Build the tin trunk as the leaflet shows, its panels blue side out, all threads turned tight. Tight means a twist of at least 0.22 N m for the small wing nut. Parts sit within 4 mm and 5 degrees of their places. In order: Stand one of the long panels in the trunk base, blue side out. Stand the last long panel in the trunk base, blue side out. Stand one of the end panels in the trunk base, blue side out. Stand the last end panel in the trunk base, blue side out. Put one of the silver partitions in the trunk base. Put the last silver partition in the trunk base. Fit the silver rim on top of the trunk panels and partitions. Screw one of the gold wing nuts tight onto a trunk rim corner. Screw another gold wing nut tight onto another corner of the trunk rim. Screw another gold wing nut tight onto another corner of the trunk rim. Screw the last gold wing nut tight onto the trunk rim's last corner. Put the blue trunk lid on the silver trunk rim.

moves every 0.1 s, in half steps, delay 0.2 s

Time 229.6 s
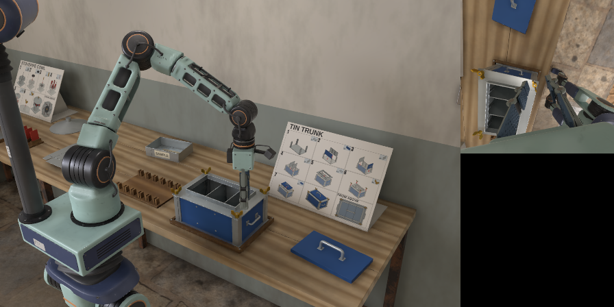C527 R508694548500600500489500401043e435583571

B502476500
B502474500
B502472500
B502471500
B502470499
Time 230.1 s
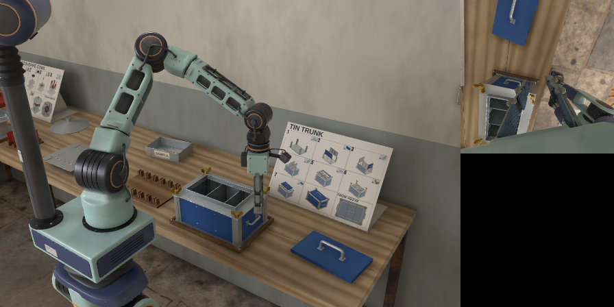C527 R519694541500600500489500401043e447583564

B502469499
B502468500
B503466500
B503465500
B503464500
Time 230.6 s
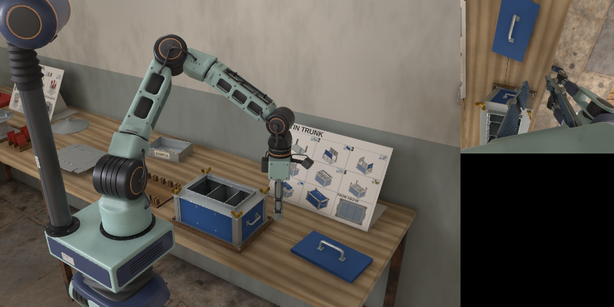C527 R534694531500600500489500401043e462583554

B502462500
B502462500
B503461500
B503461500
B503461500
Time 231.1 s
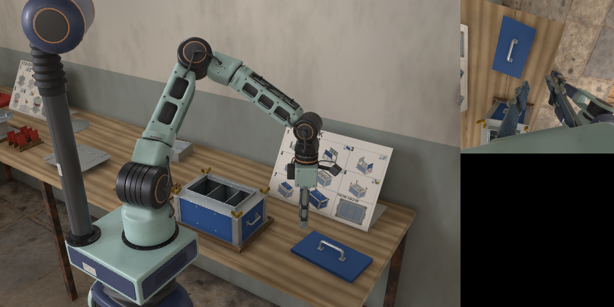C527 R552694521500600500489500401043e480583544

B503461500
B503460499
B503460499
B503460500
B502461500
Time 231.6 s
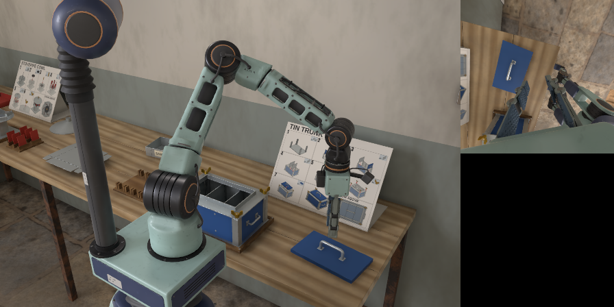C527 R571694509500600500489500401043e499583532

B502460500
B503462500
B503461500
B503462500
B503463500
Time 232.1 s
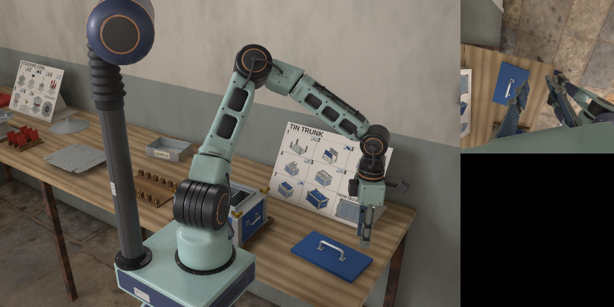C527 R589694498500600500489500401043e518583521

B502465500
B502465500
B502466500
B503467500
B503468499
